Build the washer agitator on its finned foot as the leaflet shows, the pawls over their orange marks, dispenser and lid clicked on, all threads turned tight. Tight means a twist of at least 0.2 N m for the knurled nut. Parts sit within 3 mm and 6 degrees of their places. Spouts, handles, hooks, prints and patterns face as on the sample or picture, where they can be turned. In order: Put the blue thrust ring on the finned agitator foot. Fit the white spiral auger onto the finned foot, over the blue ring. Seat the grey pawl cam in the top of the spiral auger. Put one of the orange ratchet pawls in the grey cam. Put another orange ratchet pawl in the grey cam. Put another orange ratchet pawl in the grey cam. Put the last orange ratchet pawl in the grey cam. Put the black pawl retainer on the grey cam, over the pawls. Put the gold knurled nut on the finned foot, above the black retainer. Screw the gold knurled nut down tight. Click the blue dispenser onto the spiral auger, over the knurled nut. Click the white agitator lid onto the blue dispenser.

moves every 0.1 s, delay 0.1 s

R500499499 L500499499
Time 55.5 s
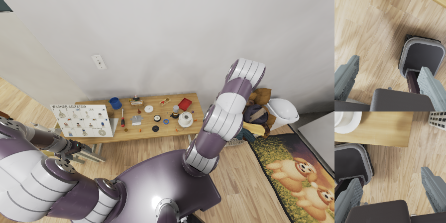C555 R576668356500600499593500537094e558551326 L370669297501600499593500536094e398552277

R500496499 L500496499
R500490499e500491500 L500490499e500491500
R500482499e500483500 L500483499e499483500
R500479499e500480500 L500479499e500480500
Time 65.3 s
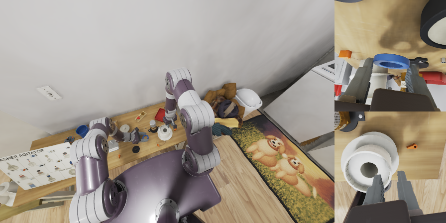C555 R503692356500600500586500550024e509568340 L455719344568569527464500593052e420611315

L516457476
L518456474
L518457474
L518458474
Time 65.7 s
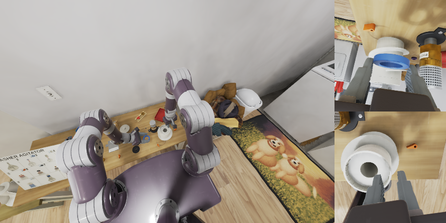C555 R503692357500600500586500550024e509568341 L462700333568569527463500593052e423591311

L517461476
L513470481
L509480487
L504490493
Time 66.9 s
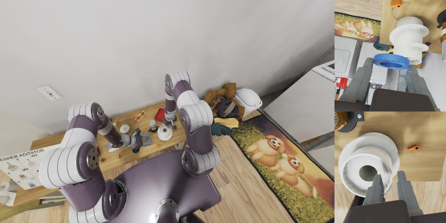C555 R503697357500600500586500550024e508573343 L467686325568568526464500593052e428578306

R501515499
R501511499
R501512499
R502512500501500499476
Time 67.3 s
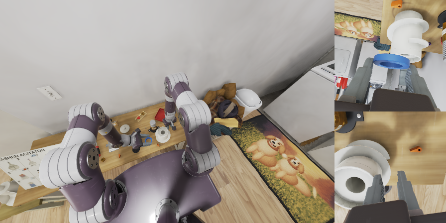C555 R502700358499600499586501551024e507575346 L467686326568568527464500593052e428578308

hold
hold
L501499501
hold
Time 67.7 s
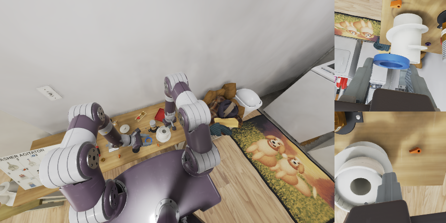C555 R502700358500600500586500551000e507575345 L467687325568568526464500593052e428578307

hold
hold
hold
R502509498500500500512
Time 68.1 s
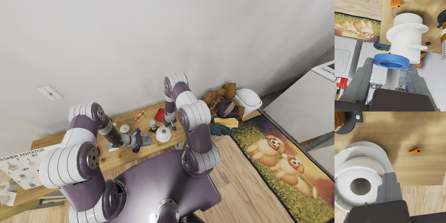C555 R502700358500600500586500551000e507575345 L467686326568568526464500593052e428578307

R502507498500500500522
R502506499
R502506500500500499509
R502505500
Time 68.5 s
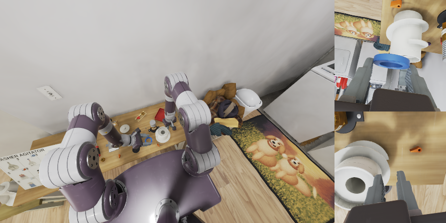C555 R502699357500600499586501551031e507575345 L467686326568568526464500593052e428578307

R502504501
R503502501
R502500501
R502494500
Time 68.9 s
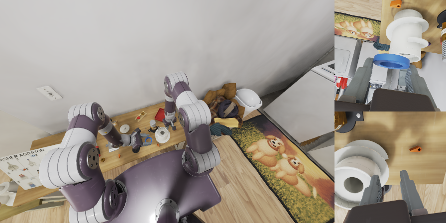C555 R503699357500600499586500551031e507574344 L467686325568568526464500593052e428578307

R501487499501500500493
R496483495
R492484490
R490488488
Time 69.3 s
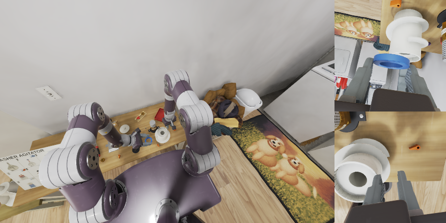C555 R501693355500600500586500550024e506568340 L467686325568568526464500593052e428577306

R490492489
R494496493
hold
hold
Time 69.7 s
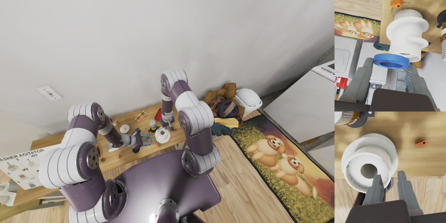C555 R498691352500600500586500550024e504566338 L467686325568568526464500593052e428578307

hold
R500507498
R500516497
R500520497
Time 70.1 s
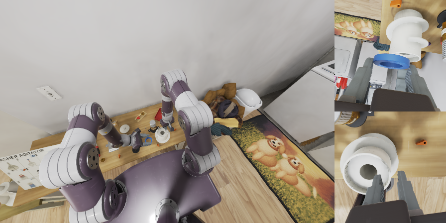C555 R498695352500600500586500550024e504570340 L467686325568568526464500593052e428578307

R500521498
R500517498
R500510498
R500504499
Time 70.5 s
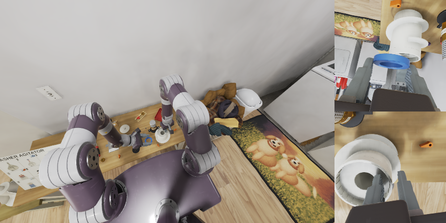C555 R498702351500600500586500550024e502577342 L467686325568568526464500593052e428578306

hold
hold
R500499499500500500476
hold
hold
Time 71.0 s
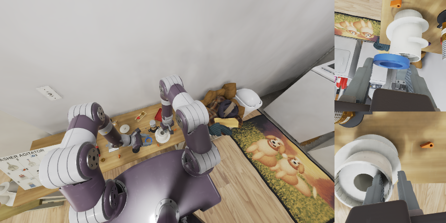C555 R498703351500600500586500550005e502577342 L467686325568568526464500593052e428578306

hold
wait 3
R501499499
R501493499
R500485500
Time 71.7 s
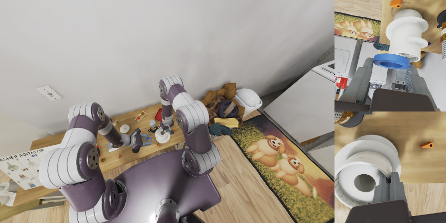C555 R498702351500600500586500551005e502576342 L467686325568568526464500593052e428578306

R498472502
R496459503501501500500
R494452504500502501500
R491449507500503501500
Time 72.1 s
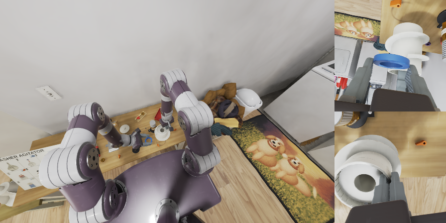C555 R497686353501600500587500550005e505563336 L467686325568568526464500593052e428578306

R491448508500503501500
R491448509501503501500
R490449510501503501500
R489448511500503501500
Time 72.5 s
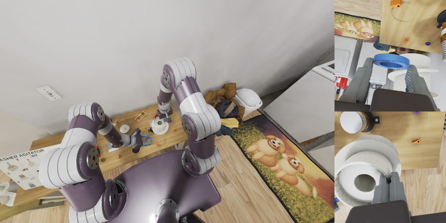C555 R493665357501600500589499546005e508548325 L467686325568568526464500593052e428578306

R488448511500504501500
R488449512501504501500
R489451511501503502500
R490454510501503502500
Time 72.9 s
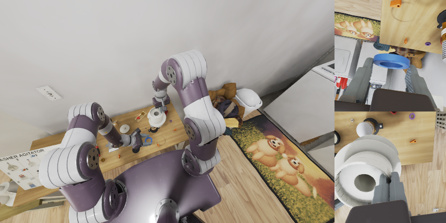C555 R489643362501600499591499542005e511539317 L467686325568568526464500593052e428578306

R492464508501503501500
R494475505
R497487502
R499494500
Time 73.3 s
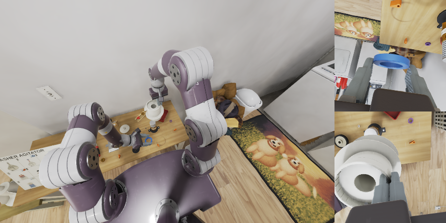C555 R487633365501600500592499539005e512537314 L467686325568568526464500593052e428578306

hold
hold
B500501500
B500504500
B500508500
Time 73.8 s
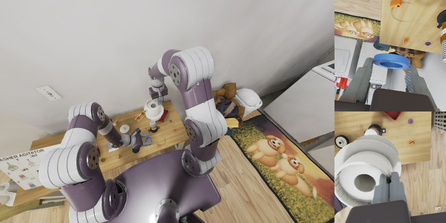C555 R486633365501600500592499539005e512537314 L467686325568568526464500593052e427578306

B500513500
B500518500
B500523500
B500527499
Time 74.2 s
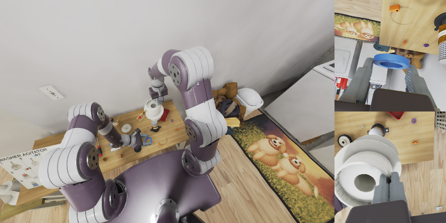C555 R486633365501600500592499539005e510537313 L467686325568568526464500593052e426578305

B500530499
B500534500
B501538500
B501542500
